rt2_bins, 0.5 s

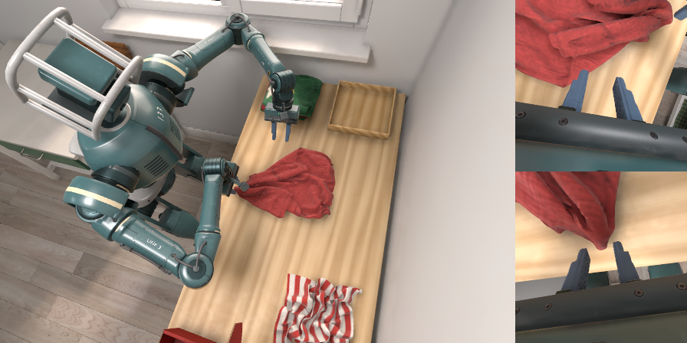R 285 18 59, 3 12 -99, -3 -99 -12, 34. L 415 212 140, 0 -41 -91, -100 -9 4, 36. Base. Camera 627 -311 1045, -25 37 -89, 94 29 -14

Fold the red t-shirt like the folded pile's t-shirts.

0 133 122 139 128 110 180 177 125 109 116 129 127 148 173 128 128 128
